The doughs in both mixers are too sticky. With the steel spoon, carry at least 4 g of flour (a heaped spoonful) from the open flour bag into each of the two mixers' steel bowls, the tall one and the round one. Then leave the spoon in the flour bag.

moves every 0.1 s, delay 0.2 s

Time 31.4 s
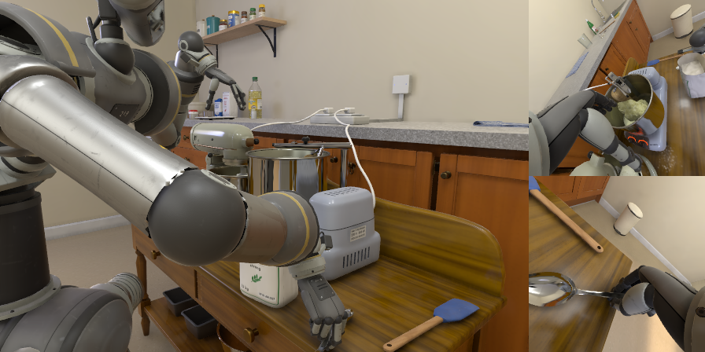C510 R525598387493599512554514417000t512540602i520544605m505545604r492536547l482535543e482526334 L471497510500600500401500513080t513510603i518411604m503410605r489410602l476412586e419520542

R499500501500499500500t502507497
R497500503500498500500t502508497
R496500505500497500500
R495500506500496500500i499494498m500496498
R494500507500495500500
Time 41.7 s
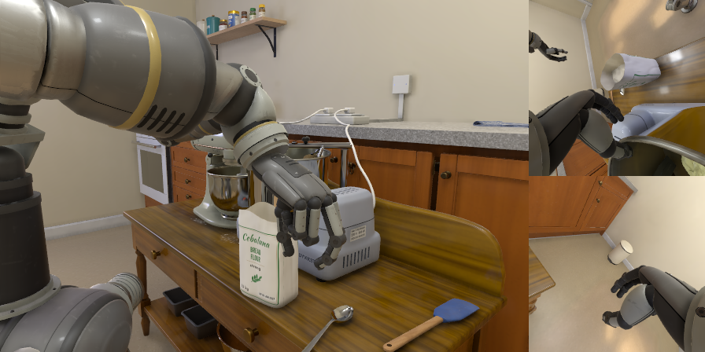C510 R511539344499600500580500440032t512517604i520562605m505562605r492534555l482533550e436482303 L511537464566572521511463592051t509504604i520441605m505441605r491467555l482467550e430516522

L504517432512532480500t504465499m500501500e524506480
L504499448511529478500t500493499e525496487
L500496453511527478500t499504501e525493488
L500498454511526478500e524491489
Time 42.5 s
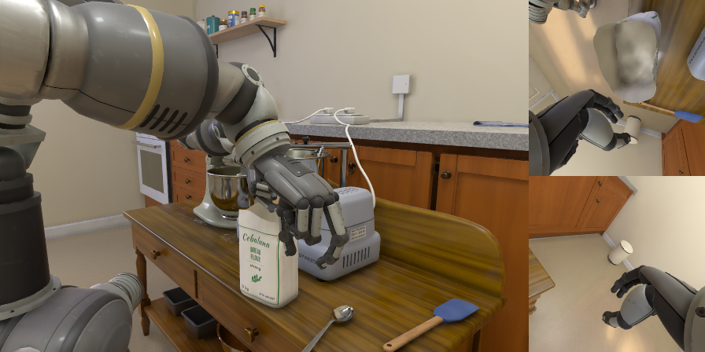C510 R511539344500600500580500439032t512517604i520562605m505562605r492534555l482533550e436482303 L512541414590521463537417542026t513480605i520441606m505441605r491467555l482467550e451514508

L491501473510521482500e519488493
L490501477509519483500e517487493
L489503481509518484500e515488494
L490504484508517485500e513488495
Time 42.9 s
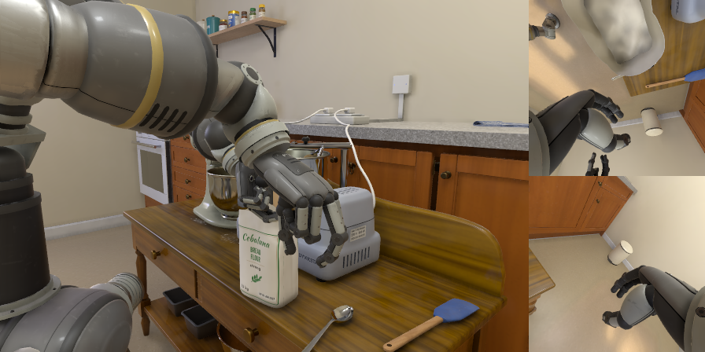C510 R511538344500600500580500439032t512517604i520562605m505562605r492534555l482533550e436482303 L508540401578504437521404519026t513480604i520441606m505441605r491467555l482467550e459509505

L491505487507515487500e512489496
R500500500 L491504490507513489500e511490496
L491504492506512490500e509492497
L493504493505510492500e507492497
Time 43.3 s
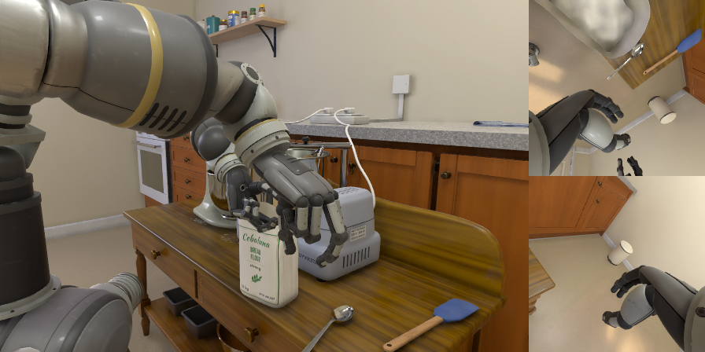C510 R511539344500600500580500439032t512517604i520562605m505562605r492534555l482533550e436482303 L503541394560498420502400505026t513480604i520441606m505441605r491467555l482467550e464505503

L495504495504508494500e506494497
L496502497503506495500e504495499
L498502499502504497500e503497500
L499501500
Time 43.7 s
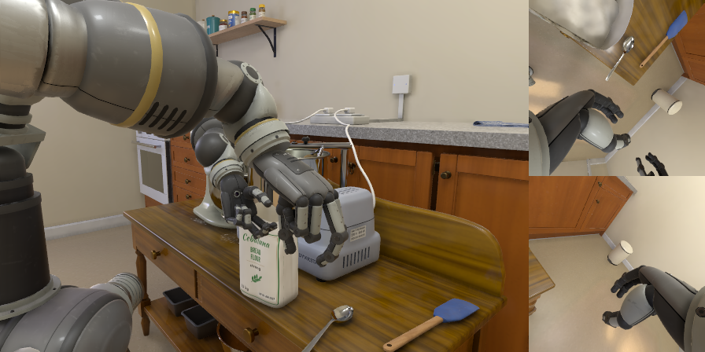C510 R511538344500600500580500439032t512517604i520562605m505562605r492534555l482533550e436482303 L499543391548497412491400498026t513480604i520441606m505441605r491467555l482467550e466502502

hold
L500500500
hold
hold
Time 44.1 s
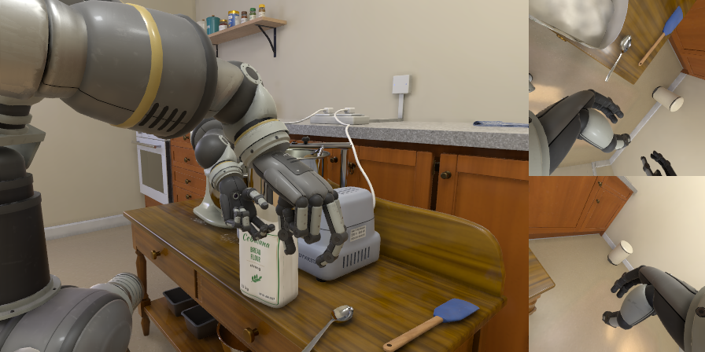C510 R511538344500600500580500439032t512517604i520562605m505562605r492534555l482533550e436482303 L499543390546497411489401497026t513480604i520441606m505441605r491467555l482467550e467502502

L498508499500498500500t500499500i500501500
L496517497500495500500t500494499i499504499m500503499r500500499
L493529495500491500500t500499500i500502500m500501500r501500500
L491539493500488499500t500497500i500503500m500502500
L490545492500487500500t500501500i500499500m500500501r500500501
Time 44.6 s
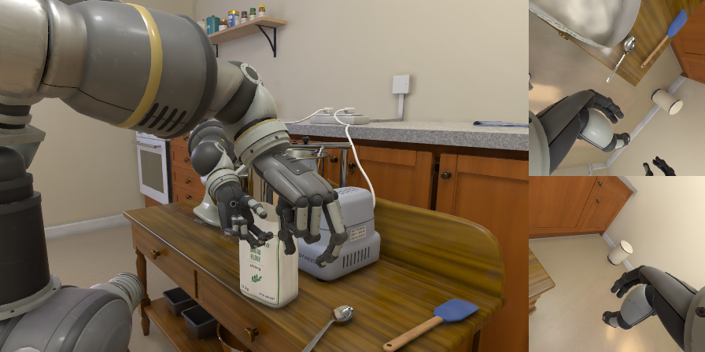C510 R511538344500600500580500439032t512517604i520562605m505562605r492534555l482533550e436482303 L498550389552497415489401496021t513477604i520444605m505443605r492467555l482467550e463509499

L490547492500486500500t500501500
L493547494500486500500i500499500
L497545496501486500500
L504543500501485500500
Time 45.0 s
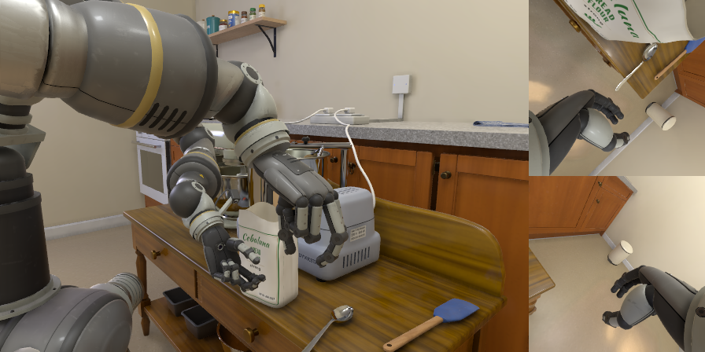C510 R511538344500600500580500439032t512517604i520562605m505562605r492534555l482533550e436482303 L494570387568497427490401494022t513478604i520443605m505443606r492467556l482467550e450525488

L509542503500485500500
L512541504500486500500
L512539504500487500500
L512534501500489500500
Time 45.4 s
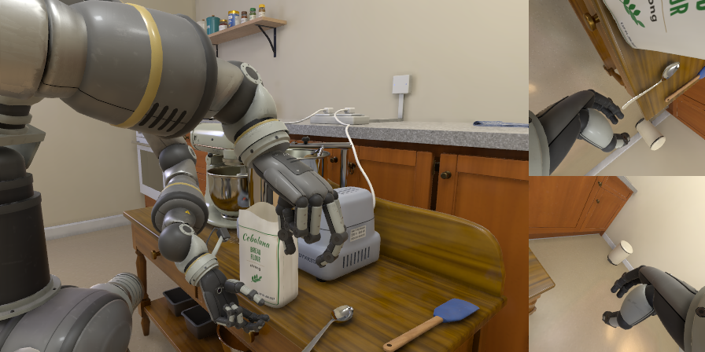C510 R511538344500600500580500439032t512517604i520562605m505562605r492534555l482533550e436482303 L498588388582497443491401492023t513478604i520443605m505443606r492467556l482467550e441533476

L514527498500492500500
L515519496
L515513494
L511508495
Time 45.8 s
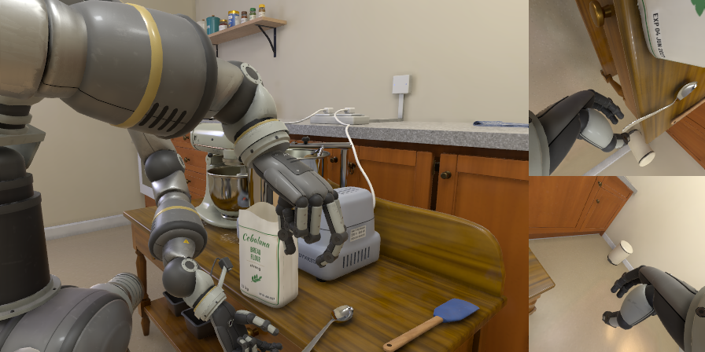C510 R511538344500600500580500439032t512517604i520562605m505562605r492534555l482533550e436482303 L504600387589497454491401491023t513478604i520443605m505443606r492467556l482467550e438534462

L507505496
hold
L502501499
hold
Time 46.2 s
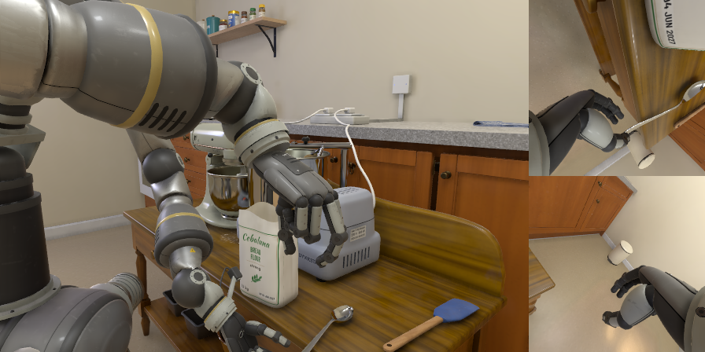C510 R511538344500600500580500439032t512517604i520562605m505562605r492534555l482533550e436482303 L508603386588497454492401491023t513478604i520443605m505443606r492467556l482467550e440533456

hold
L502500499t500499501i500502500m500502500
L506500498500501501500t500499500i500501500m500501499
L510499497t501492498i500504499m500505498r500500499
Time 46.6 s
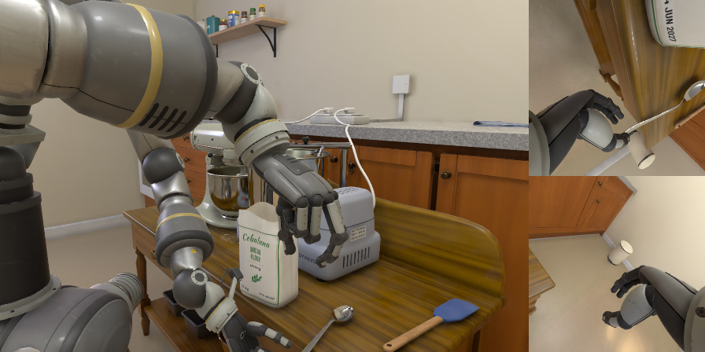C510 R511538344500600500580500439032t512517604i520562605m505562605r492534555l482533550e436482303 L508603386588497453492401491022t513478604i520443605m505443606r492467556l482467550e440533456

L511499496500502501500t500498500i500501500m500501500
L509500496t500496499i500502499m500502499
L508500498500502500500t501490498i499505499m500504499r500499498l500500498
L504500499t500501501i500500501m500499501r500500501l500500501
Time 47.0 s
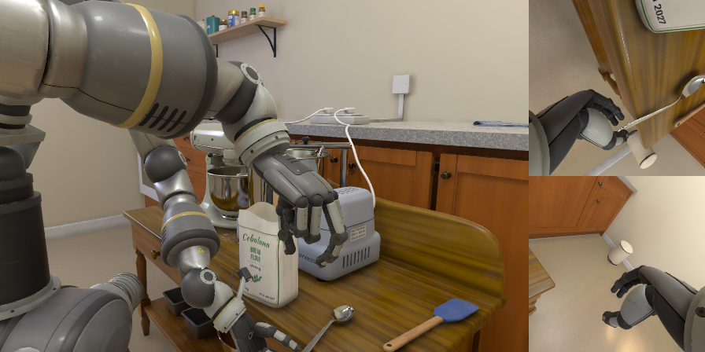C510 R511538344500600500580500439032t512517604i520562605m505562605r492534555l482533550e436482303 L512603384587498451493401491016t513474604i520446605m505446605r492467555l482467550e442531453

Lt500499500i500500501m500501500r500500501l500500501
Lt499507502i501497501m500497501
Li500499500
Lt500501501i500502500m500501501
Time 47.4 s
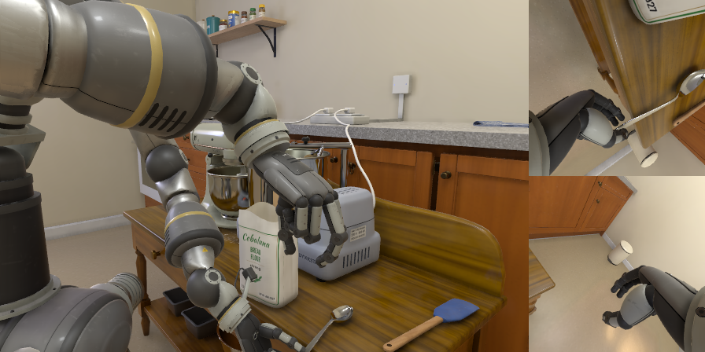C510 R511539344500600500580500439032t512517604i520562605m505562605r492534555l482533550e436482303 L513603384587498450493401491012t513472604i520447605m505447605r492466556l482467550e443531453

Lt500495500i500506500m500504500
L501500500t500494500m500505500
L501499500501500500500t500494500i500506500m500505500
L500499499t500495500i500506500m500505500
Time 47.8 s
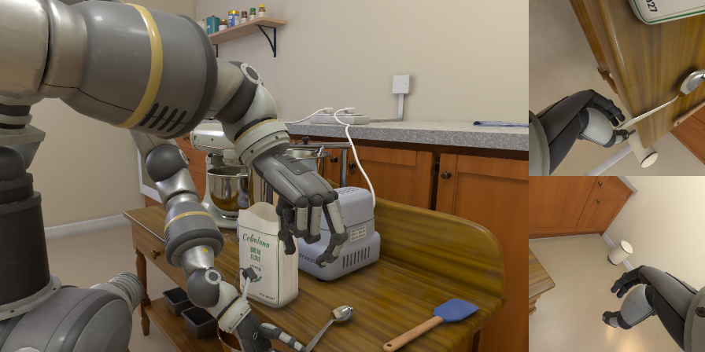C510 R511538344500600500580500439032t512517604i520562605m505562605r492534555l482533550e436482303 L513603384587498450493401491008t513471605i520451606m505450605r492466556l482467550e443531452

Lt500495500i500506500m500505500
Lt500495500m500505500
Lt500495498i499504498m500501499
Lt501487495i498507497m500504497r500500498l500500498
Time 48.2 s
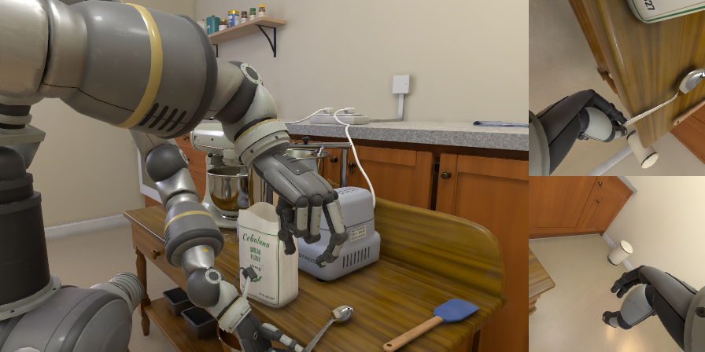C510 R511538344500600500580500439032t512517604i520562605m505562605r492534555l482533550e436482303 L513603383587498450493401490000t513468605i521455606m505455606r492466556l482467550e443531452

Lt502480490i497510495m500507495
Lt503478490i497510495m499508495r500500497l501500498
Li497511495m499508496l501500498
Lr500500498
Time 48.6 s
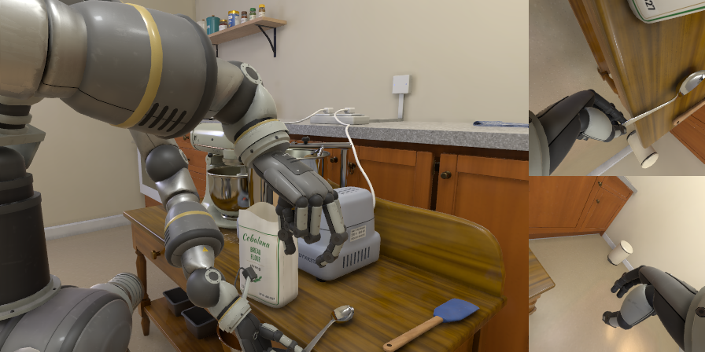C510 R511538344500600500580500439032t512517604i520562605m505562605r492534555l482533550e436482303 L513603383587498450493401490000t513466604i520456605m506456604r492466554l482467548e443531452

Lr500500498l500500498
L500498500r500500498l500500498
L500496501
L501492501r500500498l500499498
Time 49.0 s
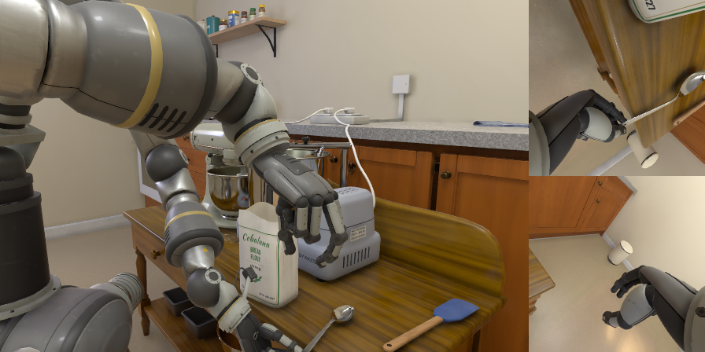C510 R511539344500600500580500439032t512517604i520562605m505562605r492534555l482533550e436482303 L513602383587498450493401490000t513465604i521456605m505456604r492467551l482467546e443531453

L501489501499500499500
L501487500
L500488500i496512495r500499498l500499499
L500490500
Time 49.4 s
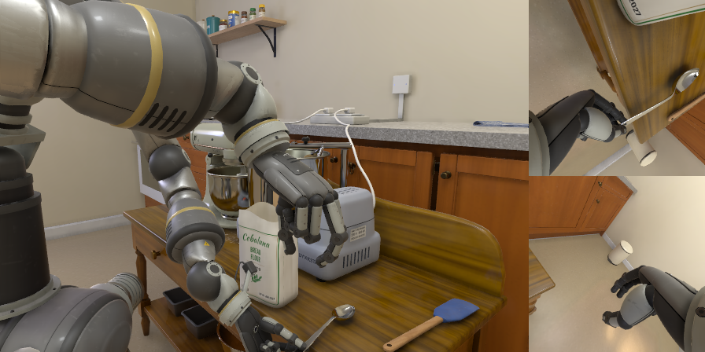C510 R511538344500600500580500439032t512517604i520562605m505562605r492534555l482533550e436482303 L513598384587497450492401491000t513466604i521456606m505456604r492467549l482466544e444531457

L500494500
L500497500
hold
Lm499506497r499499499l500499499
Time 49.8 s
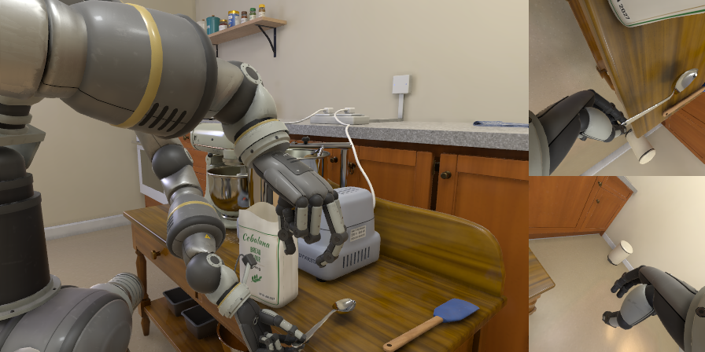C510 R511538344500600500580500439032t512517604i520562605m505562605r492534555l482533550e436482303 L513595384587497450492401491000t513465604i521456606m505456604r492466548l482465543e444531460

hold
hold
L497499499500501500500
L494497497501502499500
L490494495501505499500
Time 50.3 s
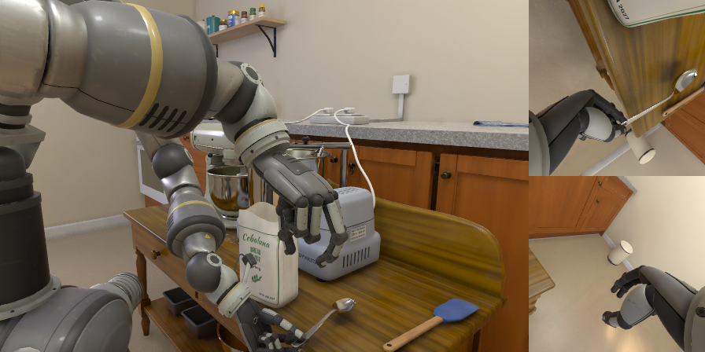C510 R511539344500600500580500439032t512517604i520562605m505562605r492534555l482533550e436482303 L513595383587497450492401491000t513465604i521456606m504456604r491465547l482464543e444531460

L485492493501507499500
L481490492501509498500
L479489490501511498500i496513494r500499500
L476488493501512498500
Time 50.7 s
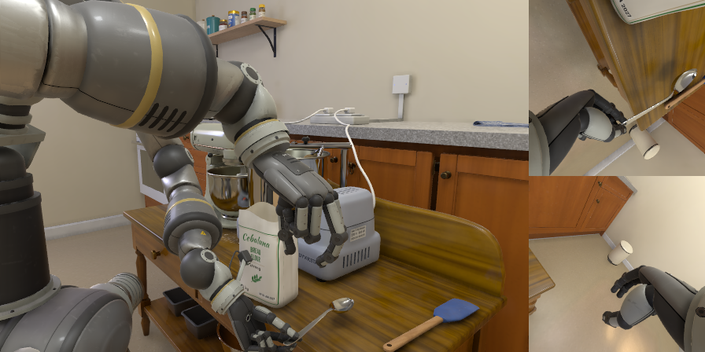C510 R511539344500600500580500439032t512517604i520562605m505562605r492534555l482533550e436482303 L508592381582497443490401491000t513465604i521456606m504456604r491465547l482464543e444532464

L473488496501513498500
L469490501501515499500
L467490506501516499500
L465491511500517500500
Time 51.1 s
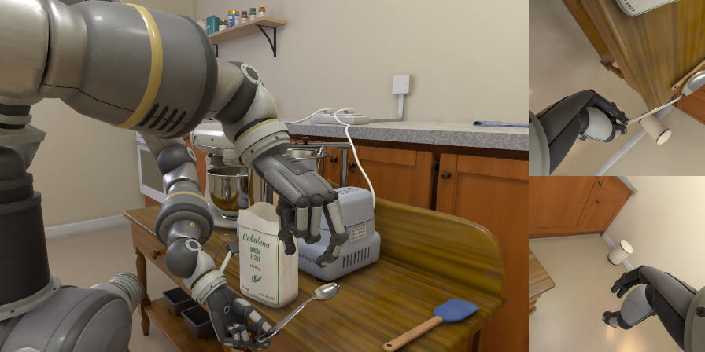C510 R511538344500600500580500439032t512517604i520562605m505562605r492534555l482533550e436482303 L496587378570496429486401492000t513466604i524458605m504456605r491464547l482464543e445531474

L464491515500518500500
R500500502500498500500 L464492520500517499500i493512494
R499500506501497500500 L465494524500516500500
R498499510501494500500 L465496529500514500500
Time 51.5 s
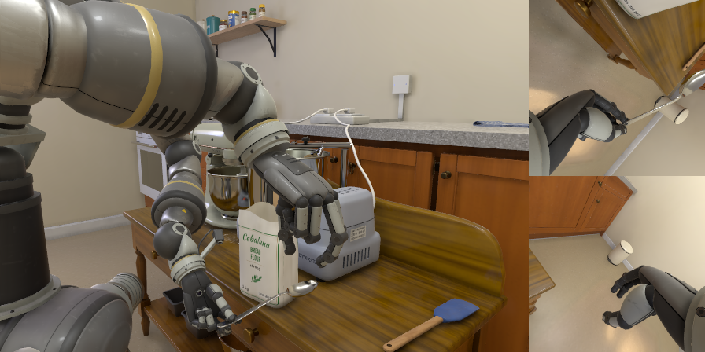C510 R511539344500600500580500440032t512517604i520562605m505562605r492534555l482533550e436482303 L480583383550496413484401495000t513466604i523458605m504456605r491464547l482464543e446527489

R498498515502492500500 L466496534500512500500
R497498518502490500500 L465497538499510500500
R497498521502489500500 L466498540499510499500i493513494
R496499522502488501500 L465498540500510500500
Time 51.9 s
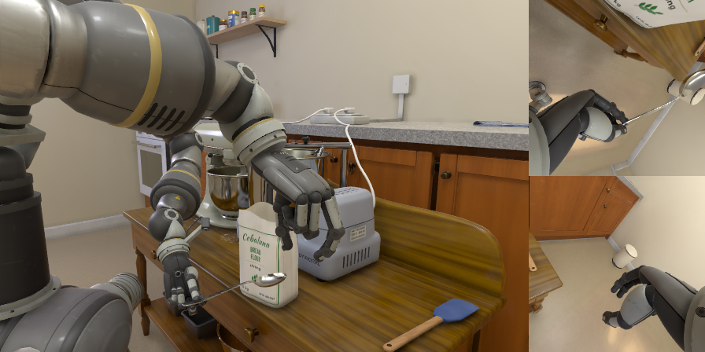C510 R510538349499600502585501448032t512517604i520562605m505562605r492534555l482533550e436482303 L465581396532497405484401498000t513466604i523458605m504456604r491464547l482464543e442522506

R497499522503488501500 L467498540500509500500
R497499522503488500500 L467498540500509500500i492514493
R497498521502488500500 L468498540500509500500
R497498519502489500500 L473498536499508500500
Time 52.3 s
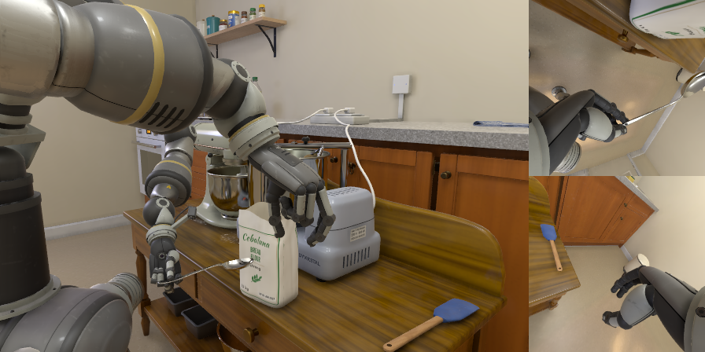C510 R509538359498600505593504464032t512517604i520562605m505562605r492534555l482533550e437482304 L449581414519496402484401501000t513466604i523458605m504456605r491464547l482464543e432515522

R497499517502491500500 L477498531499507500500
R497499516502491500500 L479498529500506500500
R498499516502491500500 L481499530501504501500
R498498516502491500500 L481499531501504501500
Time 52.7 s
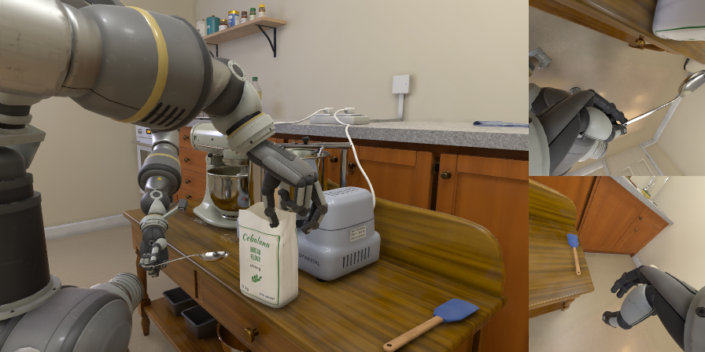C510 R507537367497600507598504479032t512517604i520562605m505562605r492534555l482533550e438483305 L438579428507496400484401503000t513466604i522457605m504456604r491464547l482464543e415509533

R497499517502491500500 L481498534500504502500
R497499519502490500500 L481497539500504503500
R497499521502488500500 L480498542501504503500
R497498522503488500500 L480498543501504502500
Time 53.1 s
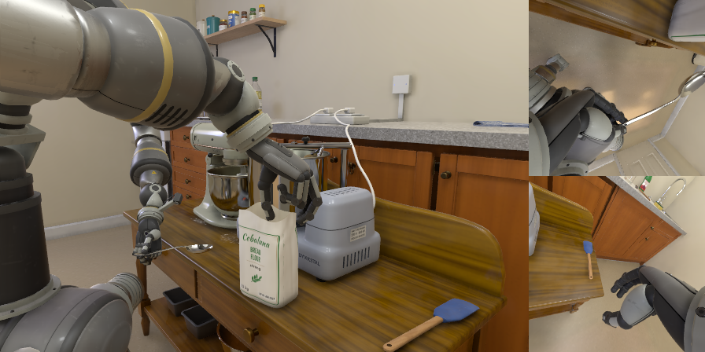C510 R506536374496599510600505493032t512517604i520562605m505562605r492534555l482533550e440483306 L429579443501497400487401503000t513466604i522457605m504456604r491464547l482464543e399501538

R497498521503489501500 L479498543500504503500
R498499518502490501500 L479498543500504503500
R498499514501492500500 L480498543501504503500
R498499509501495500500 L480498543501504503500
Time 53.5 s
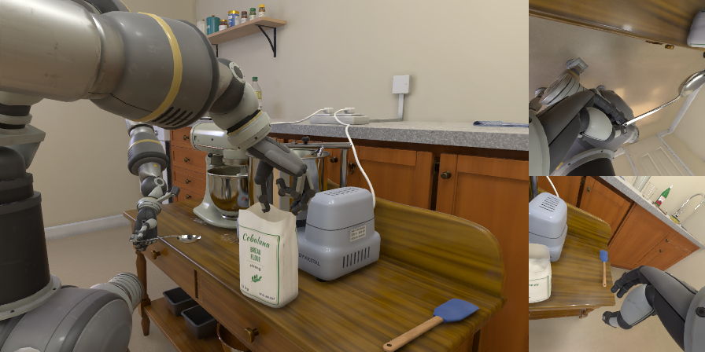C510 R505536383493599513599505510032t512517604i520562605m505562605r492534555l482533550e443483309 L420578462494498400492400502000t513466604i522457605m504456604r491464547l482464543e393490543

R499499505501497500500 L479498543501504503500
R500500502 L479498542501504503500
L481498539500504503500
L484499534500504502500
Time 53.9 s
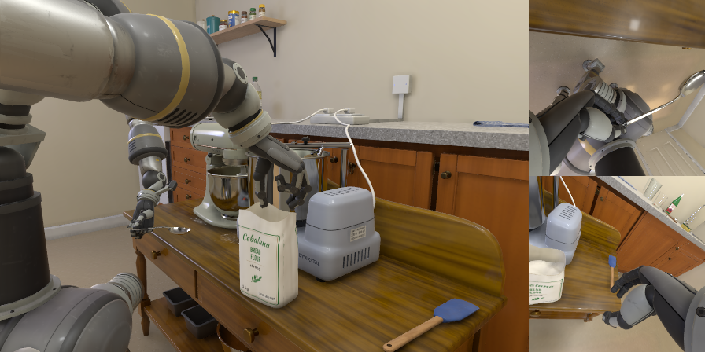C510 R505535387492599513598505518032t512517604i520562605m505562605r492534555l482533550e443483309 L411577481488500401497400501000t513466604i522457605m504456604r491464547l482464543e392481546

L488499526501503502500e505492503
L492499517e505495502
L496500509
L498500504
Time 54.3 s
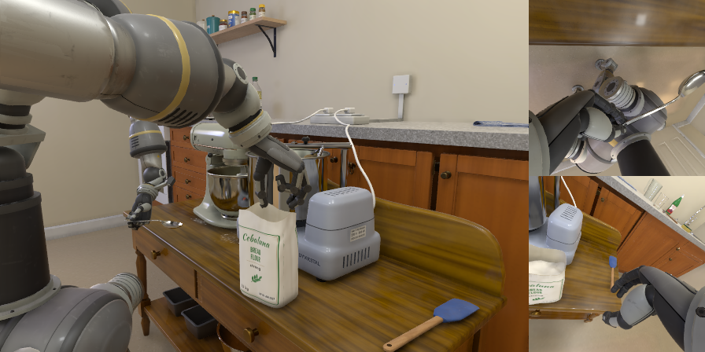C510 R504535387492599513598505518032t512517604i520562605m505562605r492534555l482533550e443484309 L404576494483500401500400500000t513466604i522457605m504456604r491464547l482464543e393477548

hold
hold
hold
R500496500 L501498499e497499500
